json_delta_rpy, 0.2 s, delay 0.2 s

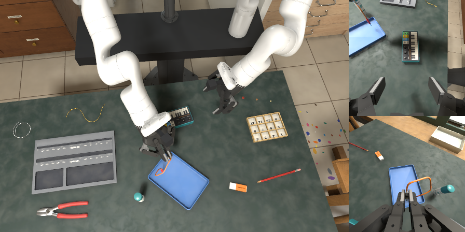R 704 -69 960, 56 32 -76, 57 -81 8, 7. L 518 108 935, 11 -49 -87, -97 -23 0, 85. Camera 889 -64 1744, -37 4 -93, 8 100 1

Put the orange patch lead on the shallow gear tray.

{"right": {"position": {"x": 0.0, "y": 6.4, "z": -26.7}, "rotation": {"roll": -3.2, "pitch": 3.3, "yaw": -0.3}, "grip": 0.00}}
